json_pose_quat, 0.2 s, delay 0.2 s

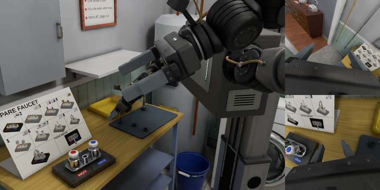R 426 -365 149, 63 -22 -75, -33 -94 0, 54. L 448 418 608, 87 -7 -48, -6 -100 4, 110. Base. Camera 509 860 758, -18 -91 -37, -98 19 2
{"right": {"position": [0.426, -0.365, 0.149], "rotation": [0.058, 0.921, -0.156, 0.351], "gripper": 0.054}, "left": {"position": [0.448, 0.418, 0.608], "rotation": [0.032, 0.861, -0.019, 0.508], "gripper": 0.110}, "base": [0.000, 0.000, 0.000]}

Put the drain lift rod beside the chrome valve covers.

{"right": {"position": [0.404, -0.408, 0.142], "rotation": [0.074, 0.915, -0.201, 0.342]}, "left": {"position": [0.449, 0.419, 0.607]}}
